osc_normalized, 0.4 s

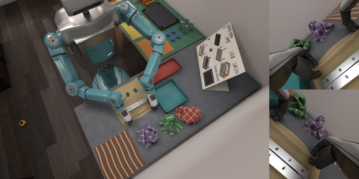R 637 -77 774, -3 0 -100, 100 -1 -3, 9, tips 16 38 122, 21 59 123, 4 65 124. L 641 116 775, -3 0 -100, -100 2 3, 21, tips 15 -29 124, 21 -64 125, 4 -66 125. Base. Camera 912 -132 1781, -40 19 -90, 51 86 -5

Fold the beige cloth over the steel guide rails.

[-0.018, -0.001, -0.002, 0.000, 0.000, 0.000, 1.00, 0.000, 0.011, -0.003, -0.006, -0.011, -0.006, 0.000, -0.018, 0.000, -0.019, 0.001, -0.002, 0.000, 0.000, 0.000, 1.00, 0.008, -0.094, -0.025, -0.006, 0.058, -0.014, 0.000, 0.012, -0.006, 0.000, 0.000, 0.000]
